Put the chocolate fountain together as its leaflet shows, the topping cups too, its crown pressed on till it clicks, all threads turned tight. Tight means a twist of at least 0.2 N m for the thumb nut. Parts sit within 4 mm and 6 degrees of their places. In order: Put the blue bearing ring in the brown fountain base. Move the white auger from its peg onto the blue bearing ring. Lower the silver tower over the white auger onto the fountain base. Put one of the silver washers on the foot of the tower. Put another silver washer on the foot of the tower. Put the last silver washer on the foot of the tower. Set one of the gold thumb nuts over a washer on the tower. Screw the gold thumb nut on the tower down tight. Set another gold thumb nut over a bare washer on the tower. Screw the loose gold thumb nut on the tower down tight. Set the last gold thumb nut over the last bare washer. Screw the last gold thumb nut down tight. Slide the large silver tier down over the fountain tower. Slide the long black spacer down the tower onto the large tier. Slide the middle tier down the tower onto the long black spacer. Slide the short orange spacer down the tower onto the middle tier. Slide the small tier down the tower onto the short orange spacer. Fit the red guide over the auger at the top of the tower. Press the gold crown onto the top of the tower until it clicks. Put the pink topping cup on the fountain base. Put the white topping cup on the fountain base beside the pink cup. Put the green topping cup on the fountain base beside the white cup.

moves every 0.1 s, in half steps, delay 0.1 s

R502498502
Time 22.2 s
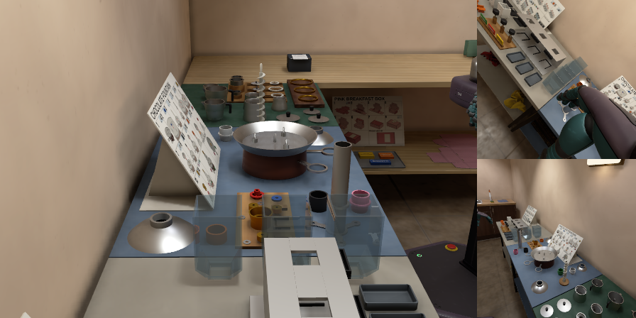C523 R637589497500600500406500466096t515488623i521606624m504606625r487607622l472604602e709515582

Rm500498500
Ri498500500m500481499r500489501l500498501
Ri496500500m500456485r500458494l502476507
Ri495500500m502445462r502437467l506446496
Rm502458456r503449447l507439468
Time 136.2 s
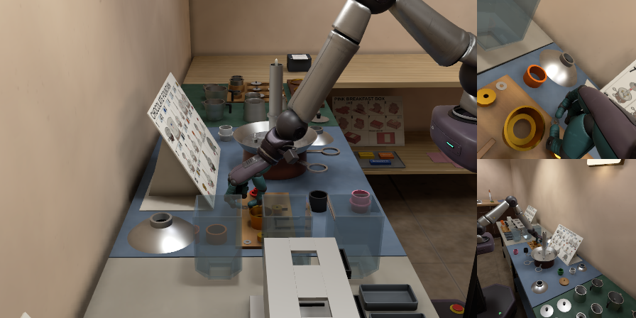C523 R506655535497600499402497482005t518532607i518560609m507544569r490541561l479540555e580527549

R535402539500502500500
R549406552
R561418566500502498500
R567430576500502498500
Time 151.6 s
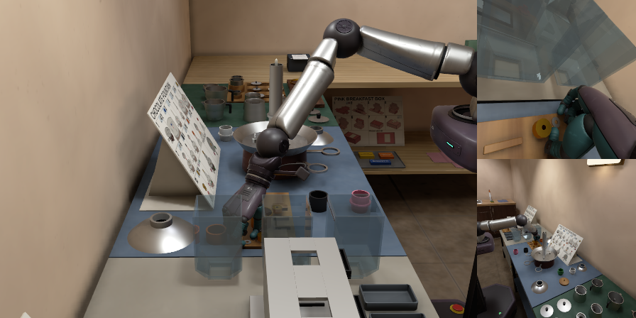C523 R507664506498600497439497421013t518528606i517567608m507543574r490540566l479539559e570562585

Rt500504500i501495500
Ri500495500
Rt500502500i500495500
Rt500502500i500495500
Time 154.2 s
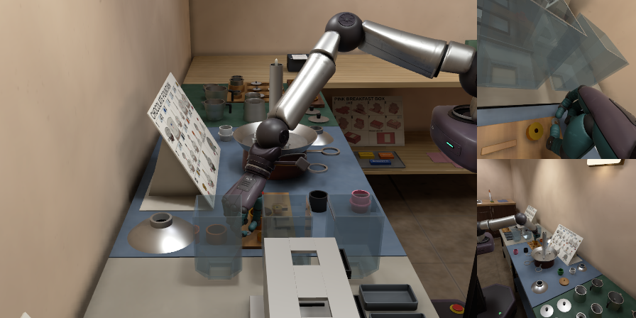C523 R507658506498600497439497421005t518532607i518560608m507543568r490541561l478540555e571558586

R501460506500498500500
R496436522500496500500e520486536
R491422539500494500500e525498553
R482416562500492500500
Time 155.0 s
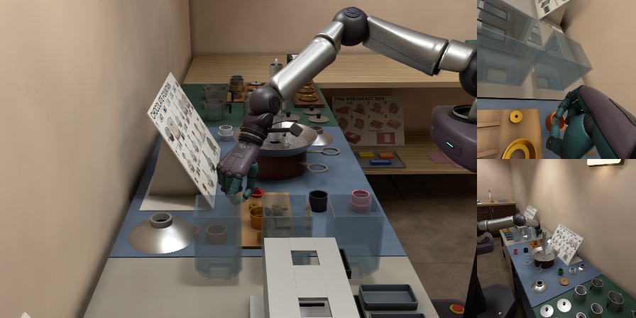C523 R503641517498600498443497418005t518532607i518560609m507543568r490541561l478540555e578557599

R481434600500486500500
R483438603500486500500
R485442603500486498500e527516540
R486444605500486498500e526516535
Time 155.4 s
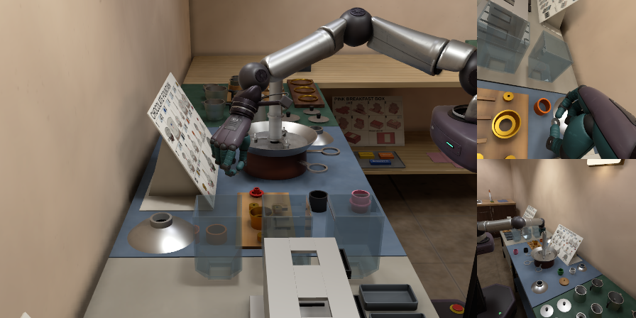C523 R500629535499600498450497413005t518532607i518560609m507543568r490541561l478540555e584559609

R488446606502486500500e521516530
R490446606502486500500e518508524
R492448608502484500500t500501499i501496497r500500499
R494452609500484498500
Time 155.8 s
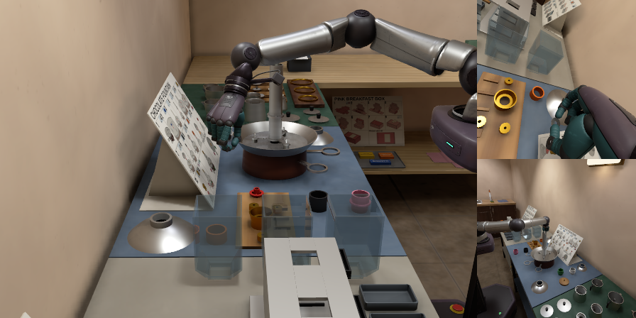C523 R497622549499600498456498410005t518532607i518560609m507543568r490541561l478540555e587561613

R493454611500484498500
R495458611500484498500
R497462611500484500500
R501466614502484500500
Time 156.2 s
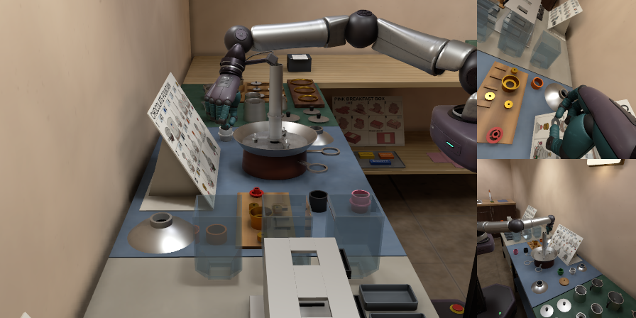C523 R496614569500600498466498406005t518532607i518559607m507543568r490541561l478540555e589561615

R503472615502482500500e489514492
R506480617502482498500
R509490616500482498500
R515504615500482498500
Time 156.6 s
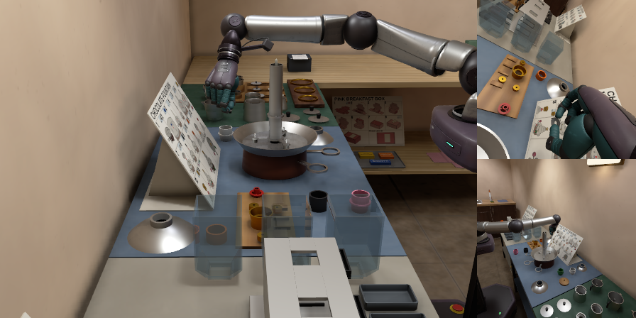C523 R496610588500600499475499403005t518532607i518559607m507543568r490541561l478540555e587563614

R522518610502482500500
R532538602502482500500
R538554589502484500500
R546572572502486498500
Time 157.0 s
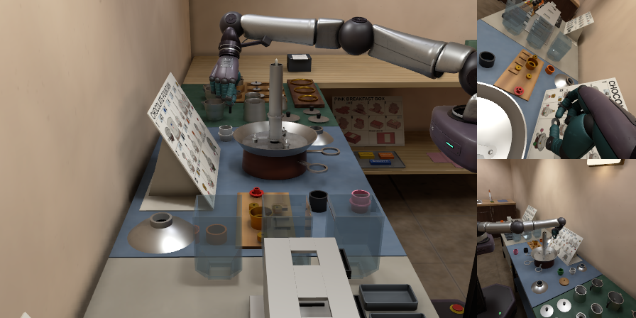C523 R499613605500600499484499401005t518532607i518559607m507543568r490541561l478540555e585567613

R553584555502490498500
R557588533502492498500e547542554
R556586519e557536555
R548572507e552530546
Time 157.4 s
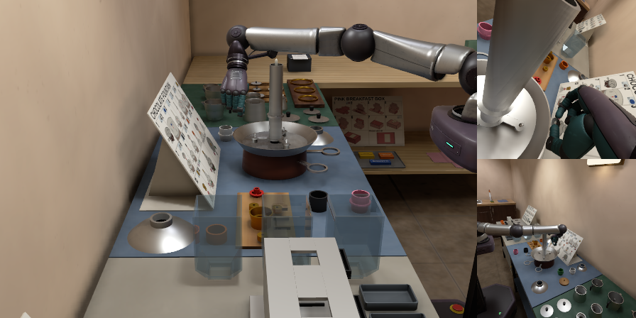C523 R506625613501600500490500401005t518532607i518559607m507543568r490541561l478540555e589572617

R538558501e542522534
R525534499e525518521
R515516497e514512511
Re506502503
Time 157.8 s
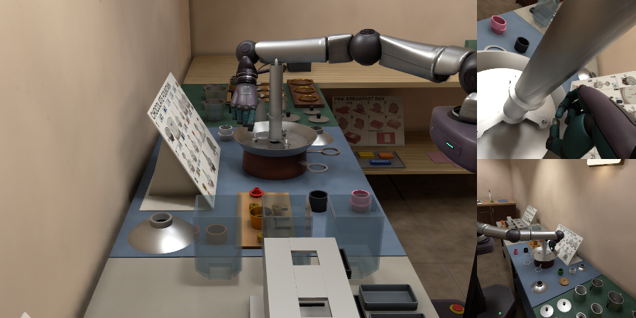C523 R512635615501600500491500400005t518532607i518559607m507543568r490541561l478540555e597576625

hold
hold
Ri500497499
hold
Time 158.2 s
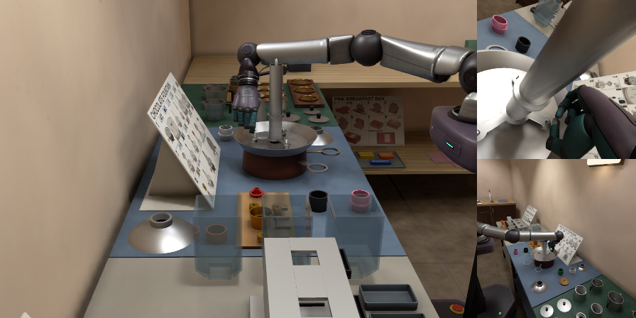C523 R513636614500600500491500400005t518532607i518559607m507543568r490541561l478540555e597576625

hold
hold
hold
R501500496
hold
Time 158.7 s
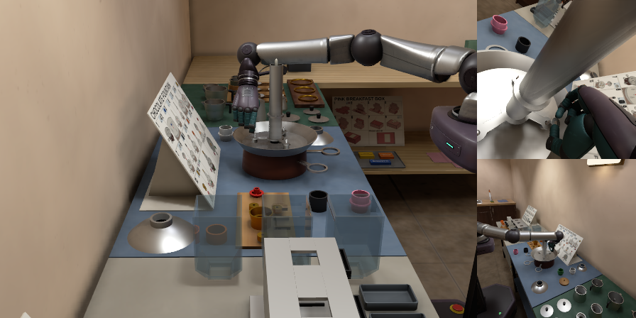C523 R513636614500600500491500400005t518532607i518559608m507543568r490541561l478540555e597576625

hold
R507500497502500500500
R511500498
R514502499504500503500
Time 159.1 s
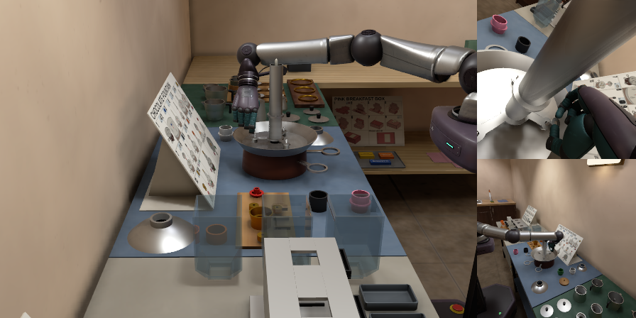C523 R513636614501600500491500400005t518532607i518559608m507543568r490541561l478540555e597576625

R513502498
R511502498
R507502497
hold
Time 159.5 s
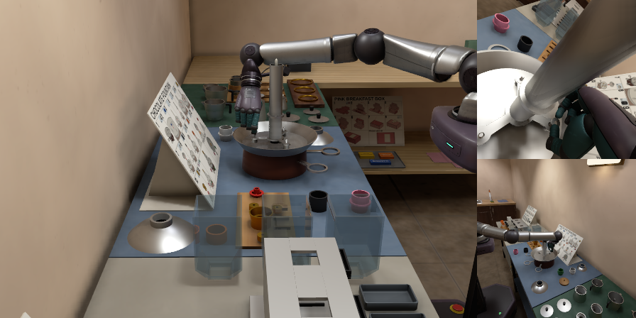C523 R514637614499600501491501400005t518532607i518559608m507543568r490541561l478540555e600575627

hold
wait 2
R502504498
R502510498
R502510498
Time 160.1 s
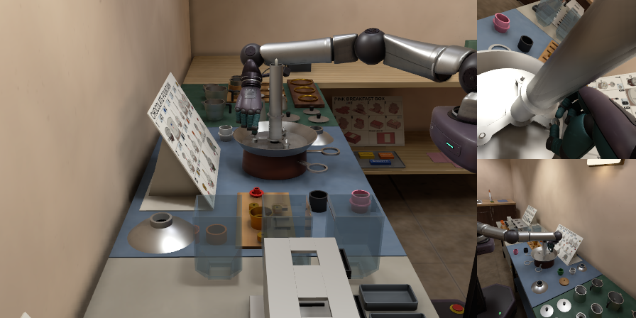C523 R514637614499600501491501400005t518532607i518559608m507543568r490541561l478540555e600576627

hold
hold
hold
R502504498
R502508498
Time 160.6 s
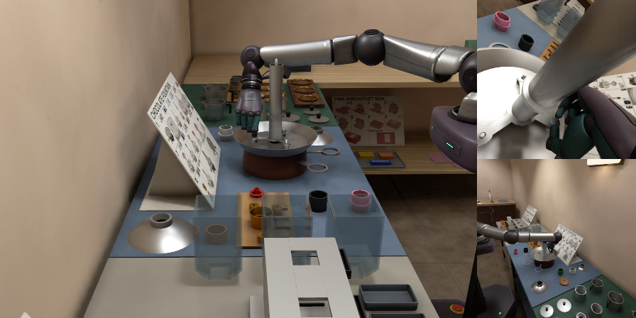C523 R514639614499600501491501400005t518532607i518559608m507543568r490541561l478540555e600576627

R502512498
R502512498
hold
hold
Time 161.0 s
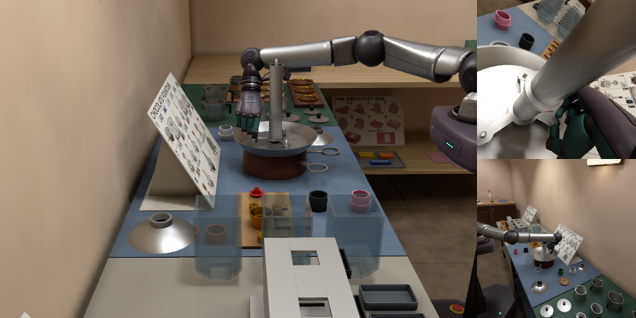C523 R515640614499600501491501400005t518532607i518559608m507543568r490541561l478540555e600577627

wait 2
Ri500498499
Rt501500500i500499500
Rt500498500i500502500
Rt500495501i500505500
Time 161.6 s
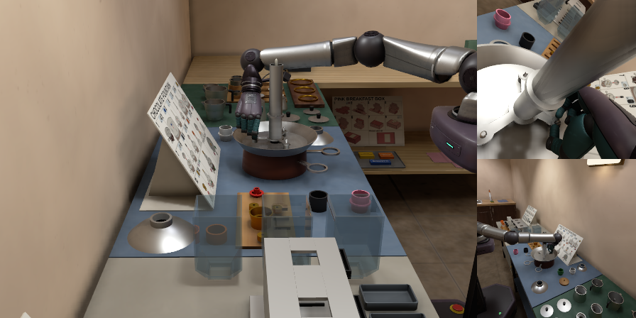C523 R515641614499600501491501400005t518532607i518559608m507543568r490541561l478540555e600577627

Rt499494500i499507500m500500502r500500501l500500501
Rt499497501m500500504r500500502l500500502
Rt499499499m499500504r500499503
Rt500501499m499500503r500499503l500500502
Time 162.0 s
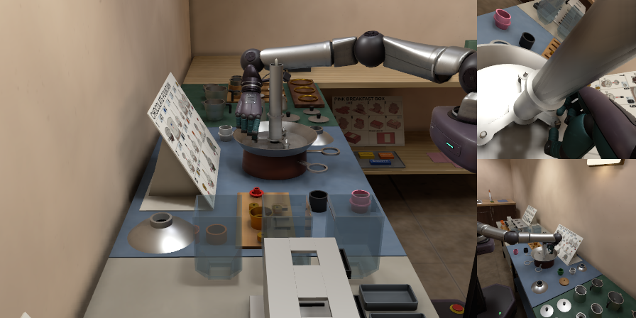C523 R515641614499600501491501400013t517527607i517566608m507543571r490541562l478540556e600577627

R500492498m500500502r500500502l500500502
R500480498r500500502
R492464499
R480454498m500500501l501499501
